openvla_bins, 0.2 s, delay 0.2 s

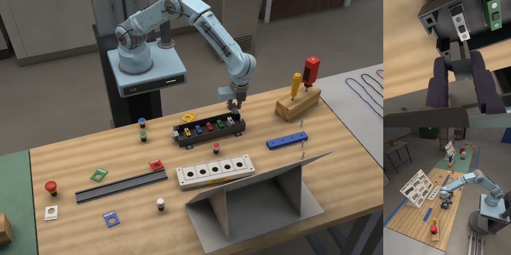R 175 -82 1592, 0 71 71, -99 11 -11, 23. Base. Camera 1170, -2 -71 -70

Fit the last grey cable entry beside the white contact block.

134 135 137 128 123 125 0 128 128 128
